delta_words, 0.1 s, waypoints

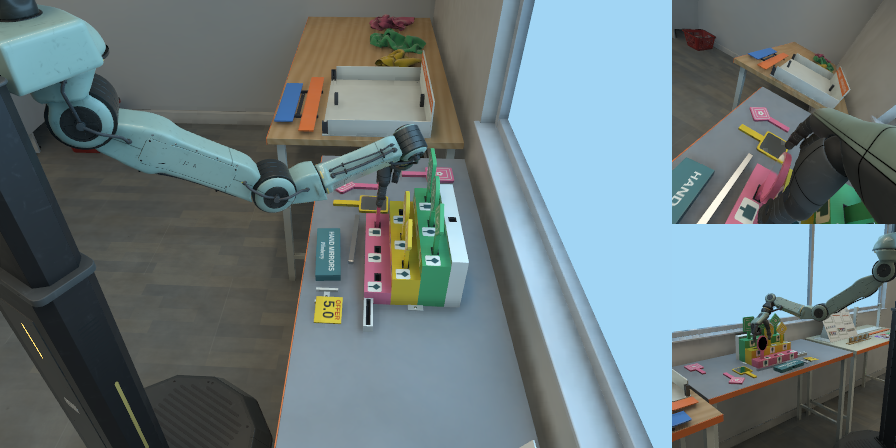R 119 821 1182, -17 98 1, 7 0 100, 63, tips 19 0 149, 19 111 150, 8 52 89, -13 48 79. Base. Camera 994, 0 63 78, 100 1 0

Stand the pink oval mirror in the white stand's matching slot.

R down 24 tipright 1 close 1t500500500i500500500m500500500r500500500
